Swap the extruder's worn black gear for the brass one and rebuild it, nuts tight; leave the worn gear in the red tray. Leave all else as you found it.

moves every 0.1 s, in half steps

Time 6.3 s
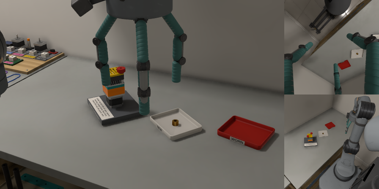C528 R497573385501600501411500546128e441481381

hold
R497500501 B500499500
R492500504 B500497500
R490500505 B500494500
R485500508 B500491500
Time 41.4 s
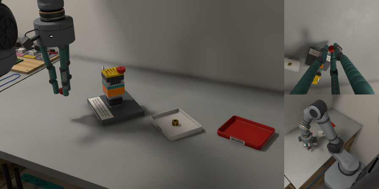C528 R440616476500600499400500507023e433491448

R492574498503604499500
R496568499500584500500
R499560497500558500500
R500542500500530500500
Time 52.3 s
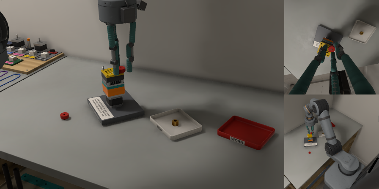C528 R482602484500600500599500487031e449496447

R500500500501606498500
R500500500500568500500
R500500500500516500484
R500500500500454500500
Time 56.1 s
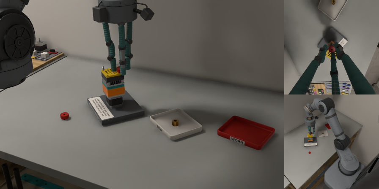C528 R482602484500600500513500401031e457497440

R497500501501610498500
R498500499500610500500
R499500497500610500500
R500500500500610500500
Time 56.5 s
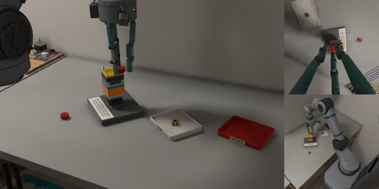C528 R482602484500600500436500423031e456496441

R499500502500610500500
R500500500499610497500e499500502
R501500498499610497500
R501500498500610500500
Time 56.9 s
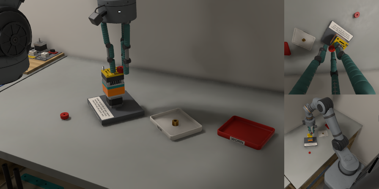C528 R482602484500600500400500495031e456496442

R500500500502610501500
R499500502501610498500
R500500500501610498500
R498500499500610500500
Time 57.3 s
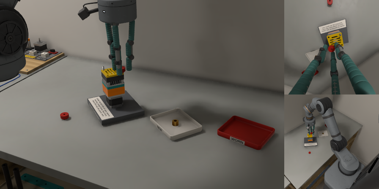C528 R482602484500600500429500571031e455496443

R500500500500610500500
R500500500499610497500
R500500500499610497500
R500500500501610498500
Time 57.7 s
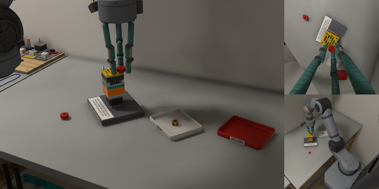C528 R482602484500600500504500600031e453495444

R500500500500610500500
R500500500500608500500
R500500500501608498500
R497500501499610497500
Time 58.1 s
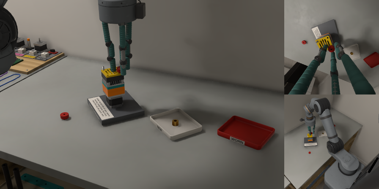C528 R482602484500600500576500565031e451495446

R498500499498610499500
R500500500501610498500
R502500501501602498500
R500500500500564500500
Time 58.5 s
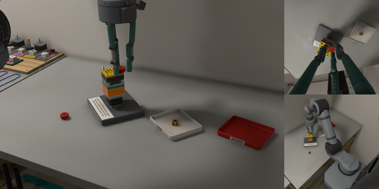C528 R482602484500600500600500495031e449496447

R500500500498514499484
R500500500500454500500
R500500500500406500500
R500500500500384500500
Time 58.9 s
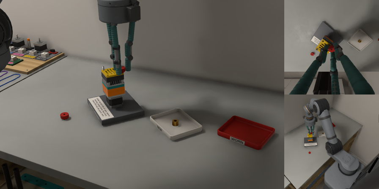C528 R482602484500600500593500536025e450496447

R500500500499380502500
R500500500499380502500
R500500500499382502500
R500500500501382503500
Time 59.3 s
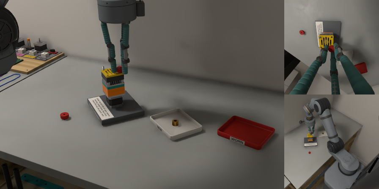C528 R482602484500600500530500595024e451495446

R500500500501380503500
R500500500499380502500
R500500500499382502500
R500500500499382502500
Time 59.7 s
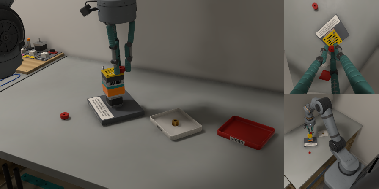C528 R481602484501600500444500583024e453495444

R500500500499380502500
R500500500499380502500
R500500500499382502500
R500500500497382501500
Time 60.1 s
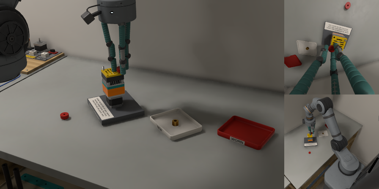C528 R481602484501600501400501509024e455495442

R500500500497380501500
R500500500497380501500
R500500500497380501500
R502500501499380502500
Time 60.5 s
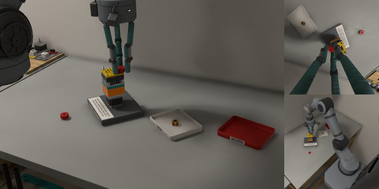C528 R481602484500600500431500427024e456496441

R502500501499382502500
R502500501499382502500
R502500501500380500500
R502500501500380500500
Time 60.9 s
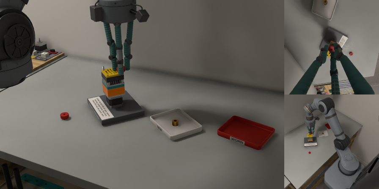C528 R481602484500600500514500401024e457497440

R502500501500390500500
R502500501500430500500
hold
hold
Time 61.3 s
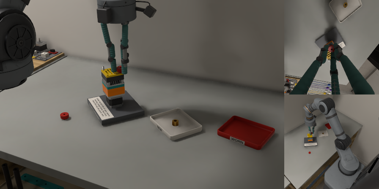C528 R481602484500600500553500415024e458497439

hold
R502500501500550500510
R502500501500600500507
R500500500500618500500
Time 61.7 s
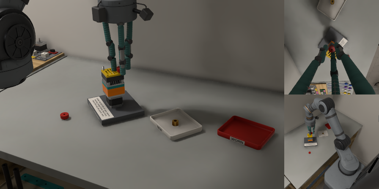C528 R482602484500600500509500400031e458497440

R497500501500618500500
R498500499500620500500
R500500500500620500500
R500500500498618499500
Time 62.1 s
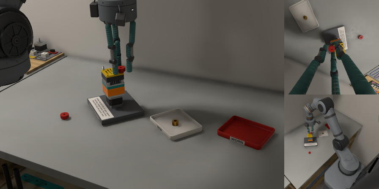C528 R482602484500600500428500431031e456496441

R500500500498618499500
R500500500501620498500
R500500500501620498500
R498500499501618498500
